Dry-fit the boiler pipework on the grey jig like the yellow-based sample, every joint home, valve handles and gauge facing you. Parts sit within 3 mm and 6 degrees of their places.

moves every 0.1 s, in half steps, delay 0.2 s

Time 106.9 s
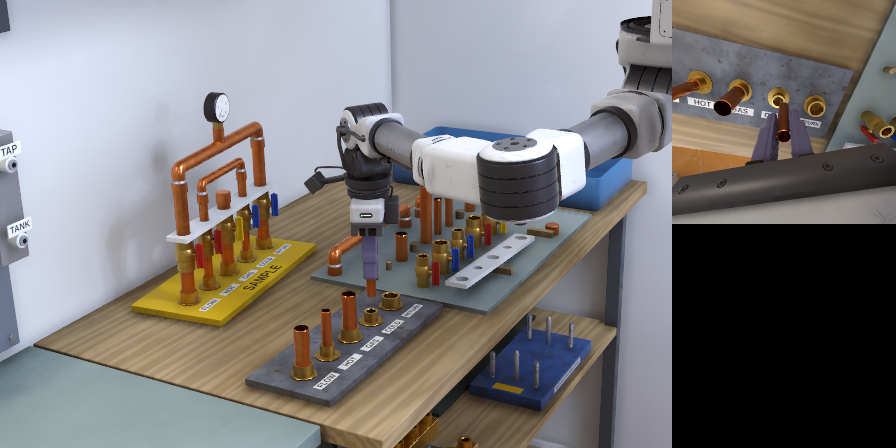C520 R507667644501600500509500600014e552604567

R500500500
hold
R501502502
R501510502
R500516500
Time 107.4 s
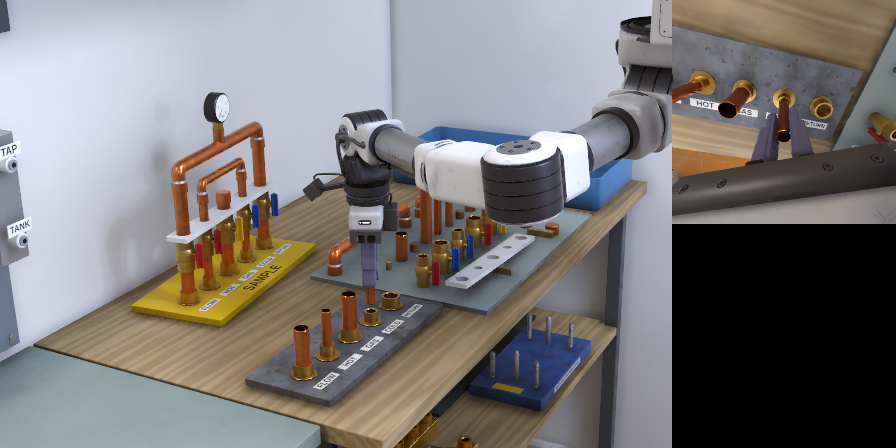C520 R507668644501600499509500600014e552604566

R500518500
R500516500
R500514500
R500516500
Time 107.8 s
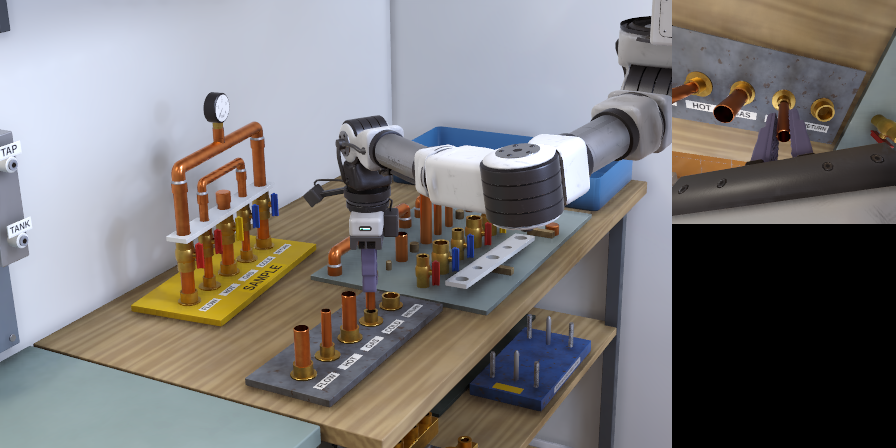C520 R507671644501600500509500600014e552605567

R500520500
R500520500
R500512500
R500506500
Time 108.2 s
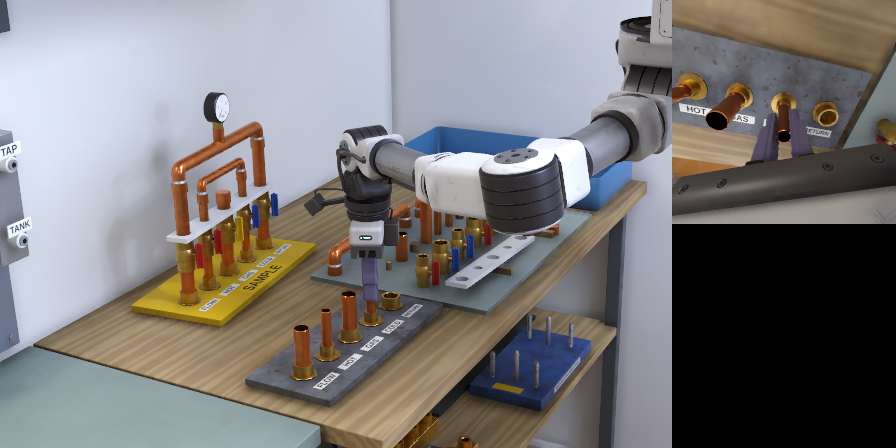C520 R507675644501600499509501600014e552607567

hold
hold
R500506500500500500514
hold
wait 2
